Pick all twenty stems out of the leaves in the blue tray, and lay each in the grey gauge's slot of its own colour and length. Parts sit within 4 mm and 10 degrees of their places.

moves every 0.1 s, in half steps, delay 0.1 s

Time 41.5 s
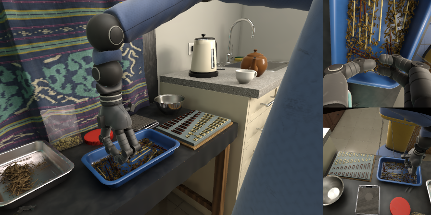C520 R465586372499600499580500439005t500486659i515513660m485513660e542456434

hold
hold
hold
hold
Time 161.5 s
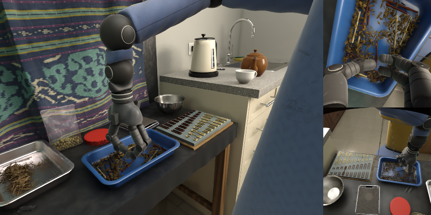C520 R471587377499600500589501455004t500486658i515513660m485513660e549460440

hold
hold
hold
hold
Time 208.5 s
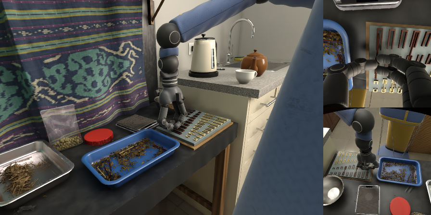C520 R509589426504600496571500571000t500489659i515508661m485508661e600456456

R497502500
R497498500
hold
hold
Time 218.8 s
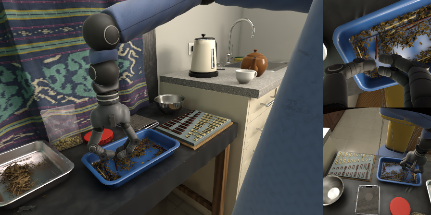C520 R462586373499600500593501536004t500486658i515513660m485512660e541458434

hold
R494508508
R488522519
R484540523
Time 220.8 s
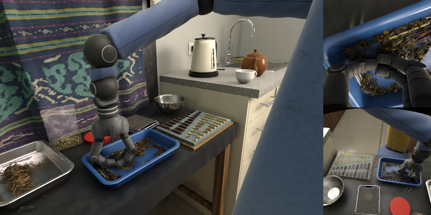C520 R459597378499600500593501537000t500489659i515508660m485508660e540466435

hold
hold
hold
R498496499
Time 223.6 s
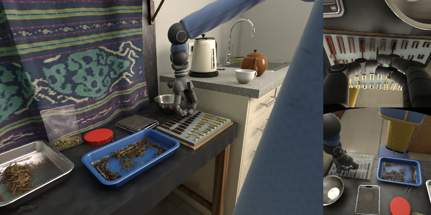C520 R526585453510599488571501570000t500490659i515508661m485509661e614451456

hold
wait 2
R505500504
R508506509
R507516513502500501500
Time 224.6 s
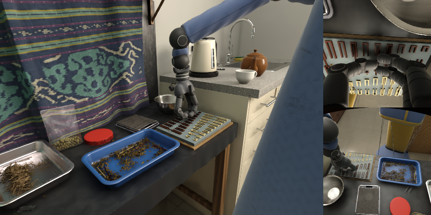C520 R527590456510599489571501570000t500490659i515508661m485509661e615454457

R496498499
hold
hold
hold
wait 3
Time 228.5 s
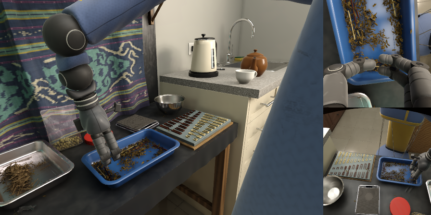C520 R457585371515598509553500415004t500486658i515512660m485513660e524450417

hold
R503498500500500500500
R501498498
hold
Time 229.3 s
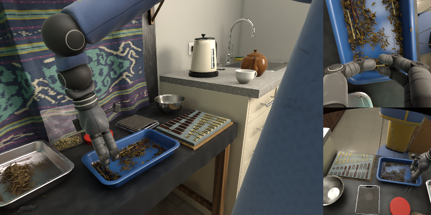C520 R456585371514599509553500415004t500486658i515512660m485513660e523449416

hold
hold
hold
hold
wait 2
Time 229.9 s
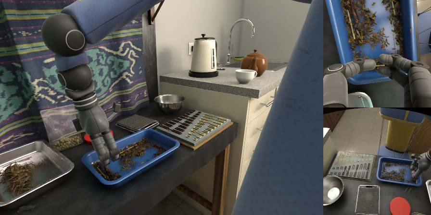C520 R456585371514599509553500415004t500486658i515512660m485513660e523449416

hold
hold
hold
hold
hold
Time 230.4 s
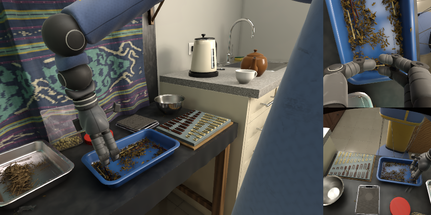C520 R456585371514599509553500415004t500486658i515512660m485513660e523449416

hold
hold
hold
hold
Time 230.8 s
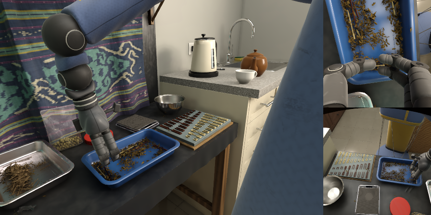C520 R456585371514599509553500415004t500486658i515512660m485513660e523449416

hold
hold
hold
hold
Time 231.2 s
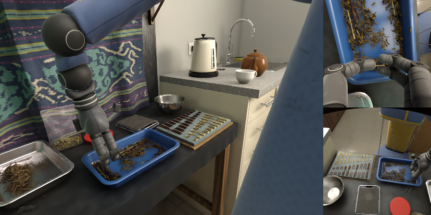C520 R456585371514599509553500415004t500486658i515512660m485513660e523449416

hold
hold
hold
hold
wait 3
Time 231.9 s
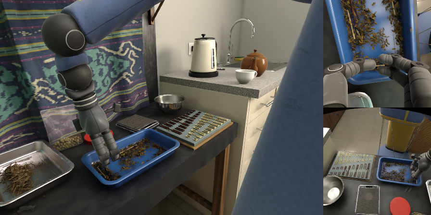C520 R456585371514599509553500415004t500486658i515512660m485513660e523449416

hold
hold
hold
hold
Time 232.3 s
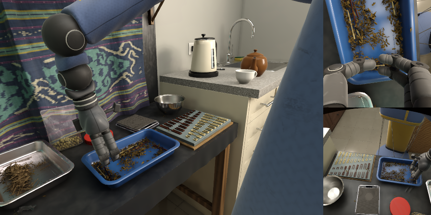C520 R456585371514599509553500415004t500486658i515512660m485513660e523449416

hold
hold
hold
hold
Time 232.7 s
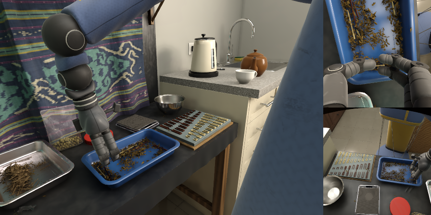C520 R456585371514599509553500415004t500486658i515512660m485513660e523449416

hold
hold
hold
hold
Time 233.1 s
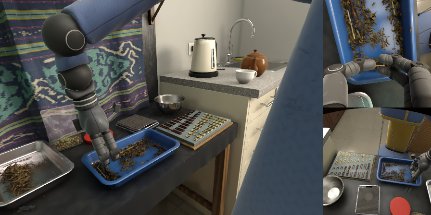C520 R456585371514599509553500415004t500486658i515512660m485513660e523449416

R498510499
R497522500
R497536500
R500542500
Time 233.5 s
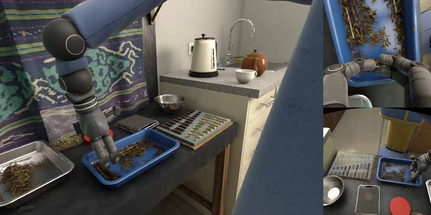C520 R456589371514599509553500415004t500486658i515512660m485513660e523450416

R501536498
R498522499
R498510499
R501506498
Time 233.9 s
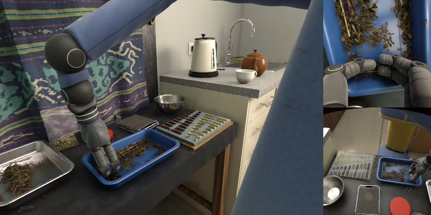C520 R456596371515599509553500415004t500486658i515512660m485513660e521456416

R503504500
hold
R505502507
R511500511
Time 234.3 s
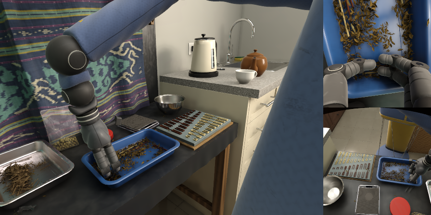C520 R456596371514599509553500415004t500486658i515512660m485512659e521457417

R517500521
R522500527
R525500530m500501502
R525498530e525492520
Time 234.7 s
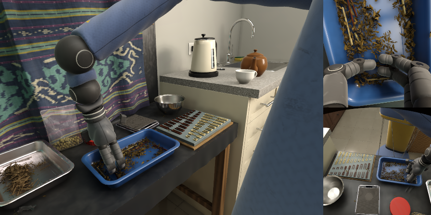C520 R459596376514599509553500415004t500486658i515512660m485512659e524456420

R520498523m500502502
R513500516500500500500m500502502
R499500504m500502502
R489500494
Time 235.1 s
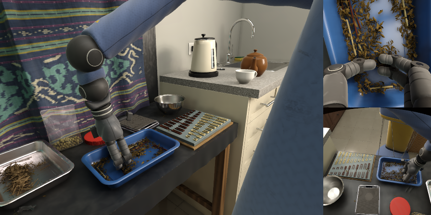C520 R463596381514599509553500415004t500486658i515512660m485512659e528455423

R487500490m500503503
R492498494
R497484495m500501501
R498470496500504500500t500500501
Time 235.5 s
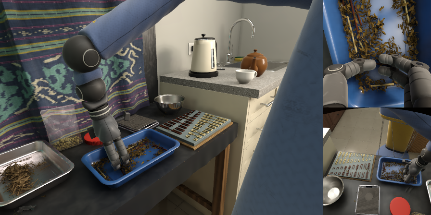C520 R461596380514599509553500415004t500486658i515512660m485513661e527455422

R497464500500526503500m500499499
R496468505498552506500
R495480506497572508500e539528544
R495488506498584509500m500499499e539534544
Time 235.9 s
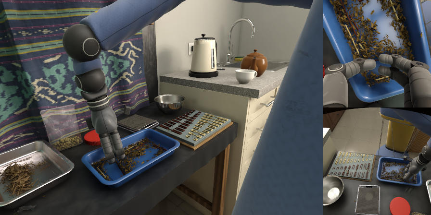C520 R460590380513599504530500404004t500486659i515512660m485513661e531454425

R493492505500588510500e539536541
R496490505500590510500
R495490503503590510500
R493490505504588508500e527530527
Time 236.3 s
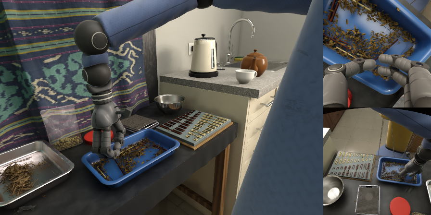C520 R459588382506600497466500406004t500486659i515512660m485513660e539461434

R495492503505580507500e514494508
R496492502505570507500e509484502
R496494499505554504500e504494501
R498496499503534502500
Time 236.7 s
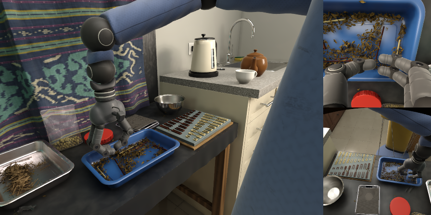C520 R458587383500600499421499438004t500486659i515512660m485513660e543462436

R498496499502516501500
hold
hold
hold
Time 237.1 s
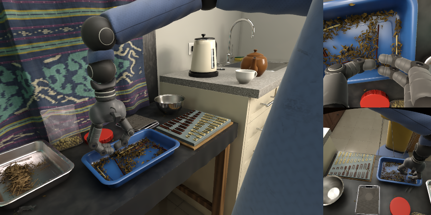C520 R457586383499600500415499447004t500486659i515512660m485513660e543462437

hold
hold
R500500497
R505510494500502500500
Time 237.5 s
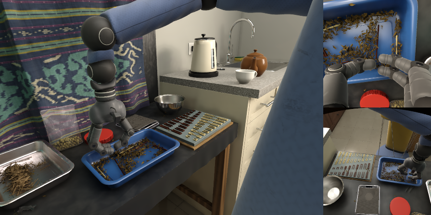C520 R457586383499600500415499447004t500486659i515512660m485513660e543462437

R509522489
R510538487
R509546489501502498500
R505538494
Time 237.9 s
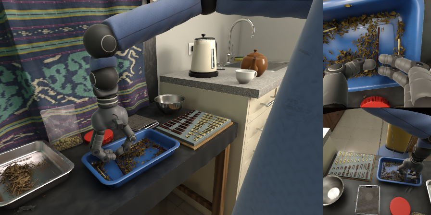C520 R459592381500600500415499448004t500486659i515512660m485513660e543466437

R501524496
R500510497
R500504497
Re498498499
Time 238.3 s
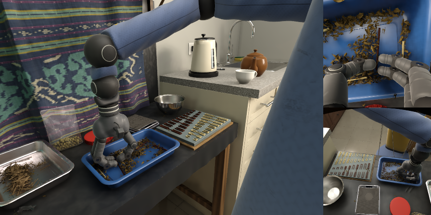C520 R459597381500600500414500449004t500486659i515512660m485512660e542470437

Rt500505500i500495500m500495500
hold
Ri500495500m500495500
Rt500501500i500495500m500499500
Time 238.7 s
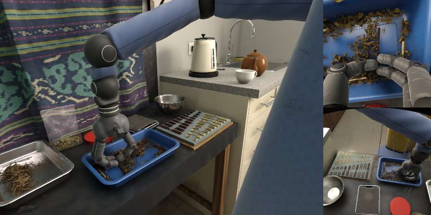C520 R459597381500600500414500449000t500490659i515509660m485509660e541469437

Rt500501499i500498499m500498499
Rt500504497i500497498m500497498
Rt500505497i500496498m500496498
hold
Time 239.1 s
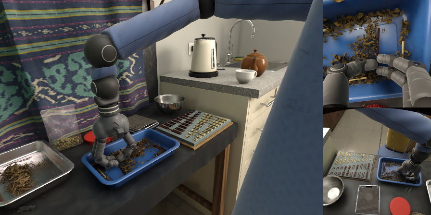C520 R459597381500600500414500449000t500490659i515508660m485509660e541469437

Ri500496498
hold
hold
hold
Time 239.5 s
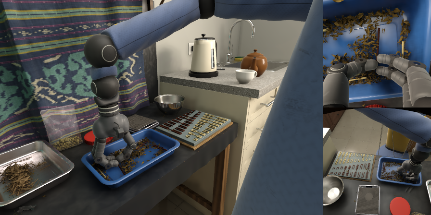C520 R459597381500600500414500449000t500490659i515508660m485509660e541469437

hold
R500482497i500497498
R502462501t500503498m500497499
R513440516500498500500
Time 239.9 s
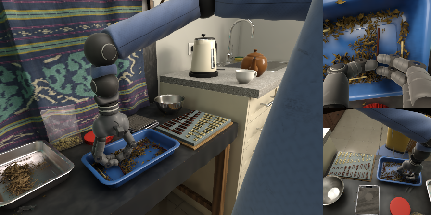C520 R459595381500600500414500449000t500490659i515508660m485509660e542469437

R528434535500496500500i500498499
R551446565502492501500m500498499e575456534
R569466587502490501500e596466543
R579478603502488501500e609474545
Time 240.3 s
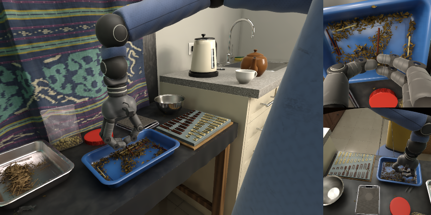C520 R465585388499600501416500446000t500490659i515508660m485508660e552460441

R582486603503488500500e611484544
R581490601503488500500t500502499e606490537
R579498600503488500500e608494534
R580506601502488501500e609500530
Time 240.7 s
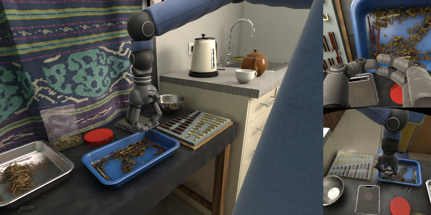C520 R482581410498600502421500439000t500490659i515508660m485508660e575455450

R579510600502488501500e607504526
R574510597503488500500e598508521
R566510585503490500500e584510516
R549508561503494500500e561506510
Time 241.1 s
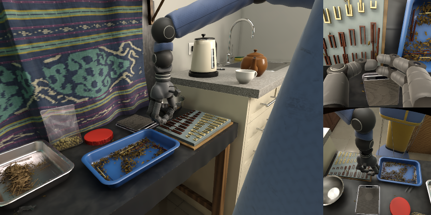C520 R501584434497600502428499431000t500489659i515508660m485508660e598456456

R532506538503496500500
R512500517
R503498505
hold
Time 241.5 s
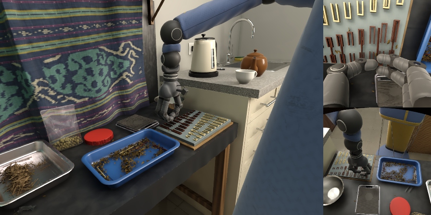C520 R507585442496600503430500429000t500489659i515508660m485508660e607456457

hold
hold
hold
hold
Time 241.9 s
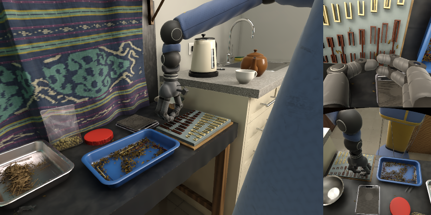C520 R507585442496600504429500429000t500489659i515508660m485508660e607456457

hold
hold
hold
hold
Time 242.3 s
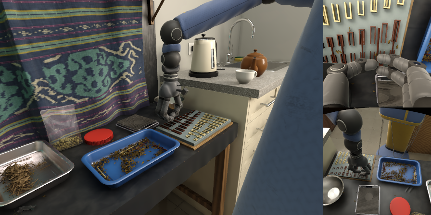C520 R507585442497600504429500429000t500489659i515508660m485508660e607456457

hold
hold
hold
hold
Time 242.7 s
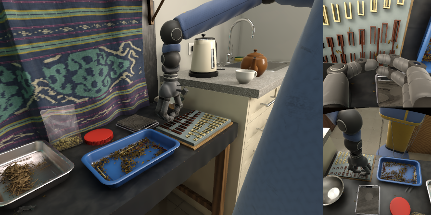C520 R507585442497600504429500429000t500489659i515508660m485508660e607456457

hold
hold
hold
hold
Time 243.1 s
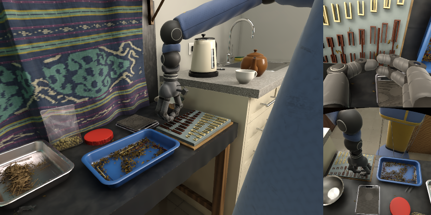C520 R507585442497600504429500429000t500489659i515508660m485508660e607456457

hold
hold
hold
hold
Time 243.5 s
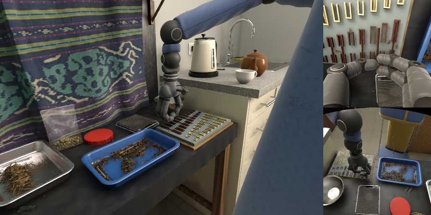C520 R507585442497600504429500429000t500489659i515508660m485508660e607456457

hold
hold
hold
hold
hold
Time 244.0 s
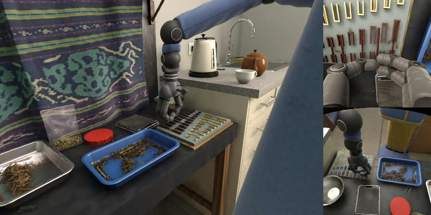C520 R507585442497600504429500429000t500489659i515508660m485508660e607456457

hold
hold
R502502504
R507508511502500501500
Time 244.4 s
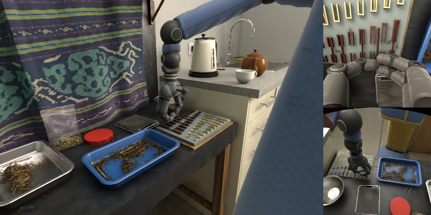C520 R507585442496600504429500429000t500489659i515508660m485508660e607456457

R509518512
R509524507
R508518503
R504510498
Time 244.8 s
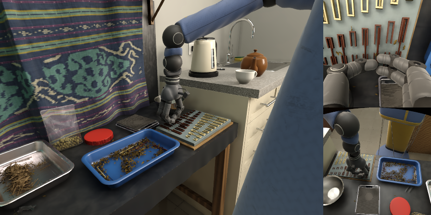C520 R509590445496600504429500429000t500489659i515508660m485508660e609459458

R502502494
R503498492
hold
hold
